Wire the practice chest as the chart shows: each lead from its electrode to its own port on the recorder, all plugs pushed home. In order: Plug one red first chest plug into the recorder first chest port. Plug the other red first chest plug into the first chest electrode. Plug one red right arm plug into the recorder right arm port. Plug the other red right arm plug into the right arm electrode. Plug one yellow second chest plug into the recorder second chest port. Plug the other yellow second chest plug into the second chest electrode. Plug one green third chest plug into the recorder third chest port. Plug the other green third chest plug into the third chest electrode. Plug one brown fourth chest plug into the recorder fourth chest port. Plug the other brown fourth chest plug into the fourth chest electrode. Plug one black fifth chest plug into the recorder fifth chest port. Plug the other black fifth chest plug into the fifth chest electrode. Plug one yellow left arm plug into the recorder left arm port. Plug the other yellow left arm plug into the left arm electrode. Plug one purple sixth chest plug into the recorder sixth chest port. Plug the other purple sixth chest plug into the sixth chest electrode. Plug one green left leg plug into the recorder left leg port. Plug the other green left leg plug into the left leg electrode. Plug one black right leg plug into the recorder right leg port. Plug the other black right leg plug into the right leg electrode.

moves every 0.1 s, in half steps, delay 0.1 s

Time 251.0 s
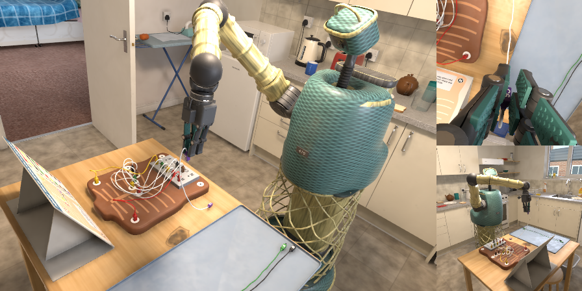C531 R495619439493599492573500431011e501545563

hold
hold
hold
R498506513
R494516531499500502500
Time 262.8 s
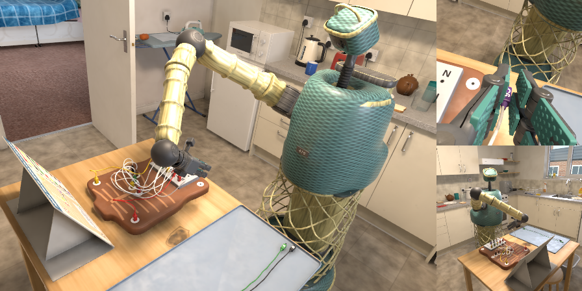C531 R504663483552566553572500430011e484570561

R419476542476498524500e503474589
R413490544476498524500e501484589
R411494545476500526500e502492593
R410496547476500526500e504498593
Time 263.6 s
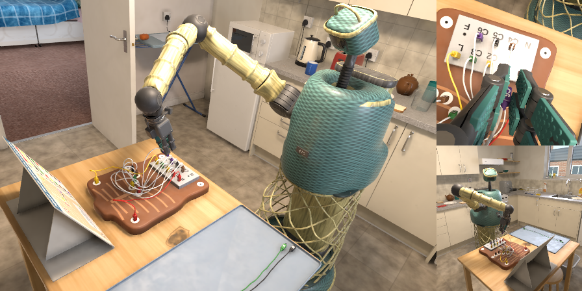C531 R464658503520596520572499431011e485568602

R410500547476500526500e508526591
R411502547476500526500e509530589
R419514544476500526500e508536585
R426524540476500524500e507542581
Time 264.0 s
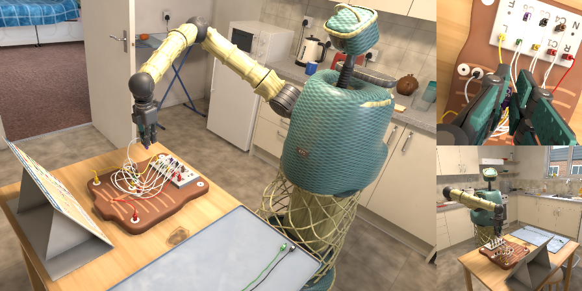C531 R446658512505600505572500431011e487574621

R439544534478500523500e504550572
R452560528479500523500
R463566523481500520500
R468562520482500518500
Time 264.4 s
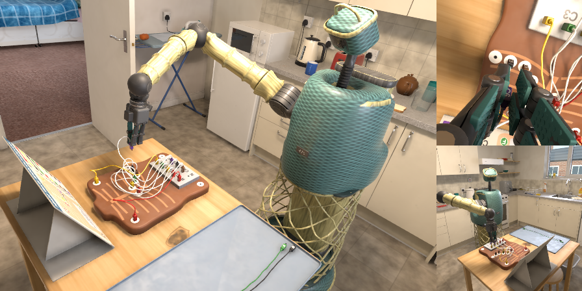C531 R434668520489599488572500431011e488585635

R477550515485500513500
R486534510490500509500
R495518504
hold
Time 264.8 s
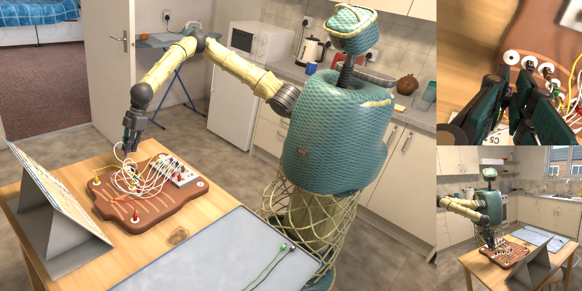C531 R429678523481596479572500431011e488590640

hold
hold
R505512503e500510506
R507526504e498516507
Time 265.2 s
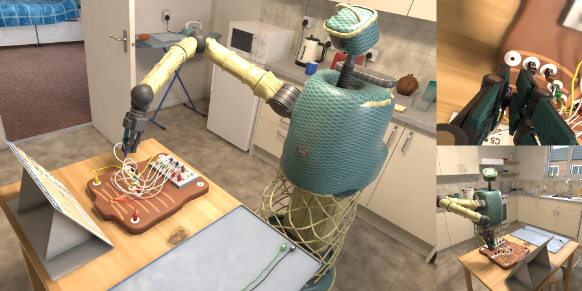C531 R429678523480596479572500431011e488591640

R509540508
R510546507
R510544505
R507536504
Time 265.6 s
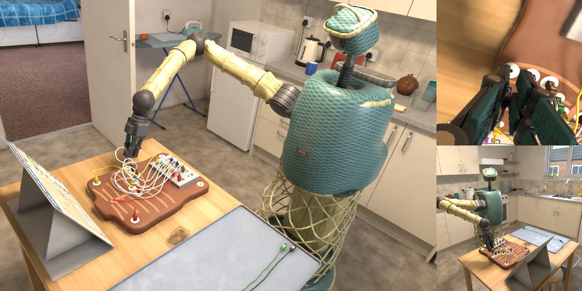C531 R431688524480596479572500431011e487594641

R503528503
R500524500
R501524498
R502526499e495512497
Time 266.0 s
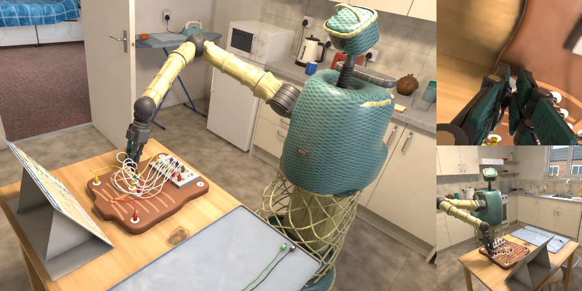C531 R431693525480596479572500431011e486595640

R500528500500500500500
R500528500
R500524500
R500516500
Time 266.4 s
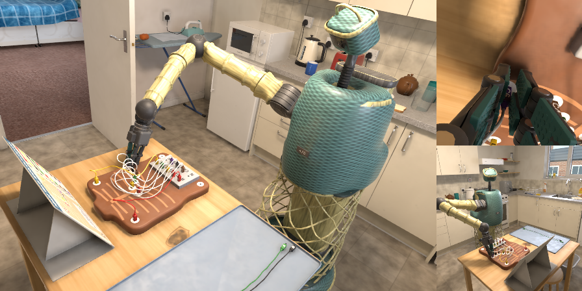C531 R432695524478595478572500431011e487596641

R500508500
R500502500
R500502500
R500502500
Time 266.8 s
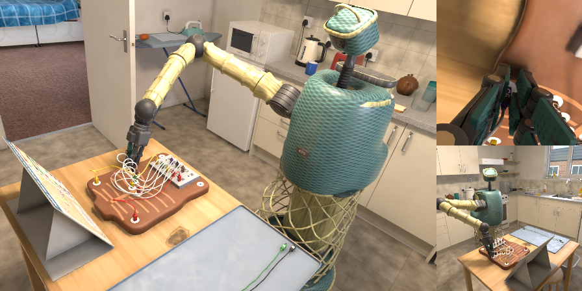C531 R431694524480596479572500431011e486596640

hold
hold
R500502500502500499510
R500502500502500499508
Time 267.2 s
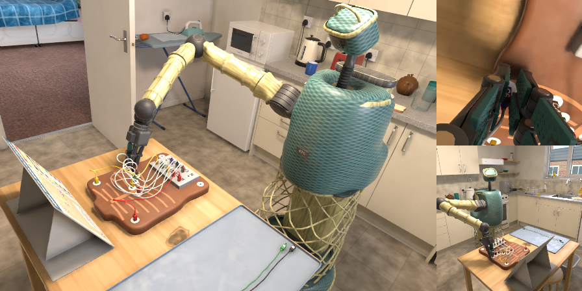C531 R431695525480596479572500431016e486596640

hold
hold
R502492499
R504480501
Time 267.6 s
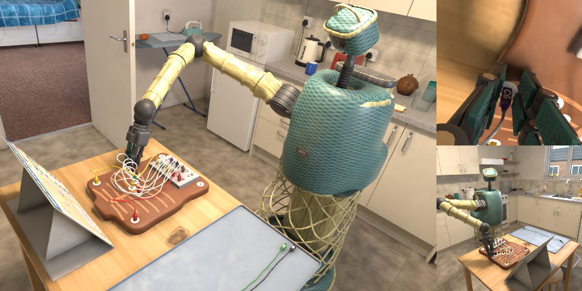C531 R431694525480596480572500431019e486595640

R506460500501500498500
R510436499503498495500e508486506
R518418491508498491500e507472496
R529412483513498488500e503456474
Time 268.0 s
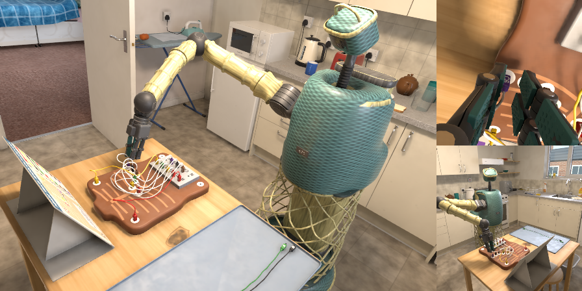C531 R434682524484597482573499432019e488592641

R544424471516496485503e499442454
R561450459518496484500e492444438
R577476449520498484505e486448425
R587496441520498482500e485454413
